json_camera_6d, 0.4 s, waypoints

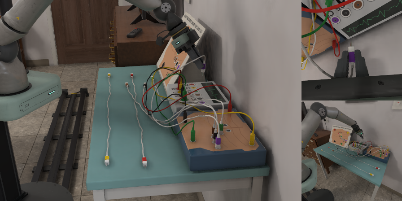R 172 -125 1247, 56 82 12, 41 -40 82, 11. Base. Camera 567, -3 -92 -39
{"arm": {"position": [0.172, -0.125, 1.247], "rotation": [-0.719, 0.411, 0.560, 0.409, -0.401, 0.820], "gripper": 0.011}, "base": [0.000, 0.000, 0.000]}

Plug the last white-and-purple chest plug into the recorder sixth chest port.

{"arm": {"position": [0.182, -0.059, 1.262], "rotation": [-0.693, 0.494, 0.525, 0.375, -0.375, 0.848], "gripper": 0.000}, "base": [0.000, 0.000, 0.000]}
